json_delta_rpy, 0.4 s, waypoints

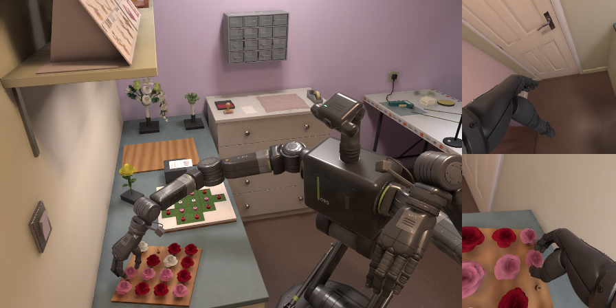R 713 -393 47, 3 0 -100, 100 6 3, 37, tips 15 20 124, 24 70 125, 7 73 125, -10 40 63, -21 39 57. L 454 330 420, 0 0 -100, -100 0 0, 96, tips 15 12 123, 21 -106 124, 4 -106 125, -13 -107 122, -28 -104 102. Base. Camera 1027 518 973, -58 -66 -48, -75 67 -3

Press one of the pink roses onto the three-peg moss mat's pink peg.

{"right": {"position": {"x": -7.2, "y": -4.9, "z": 46.1}, "rotation": {"roll": 0.0, "pitch": -0.2, "yaw": 0.3}, "grip": 0.22, "thumb": {"thumb_x": 1.1, "thumb_y": 8.2, "thumb_z": -1.0}, "index": {"index_x": -0.2, "index_y": -3.4, "index_z": -0.7}, "middle": {"middle_x": -1.0, "middle_y": -4.2, "middle_z": -0.9}, "ring": {"ring_x": 0.1, "ring_y": 1.0, "ring_z": -3.2}, "little": {"little_x": 0.3, "little_y": 1.3, "little_z": -2.8}}, "left": {"position": {"x": 0.2, "y": -0.2, "z": 0.0}}}
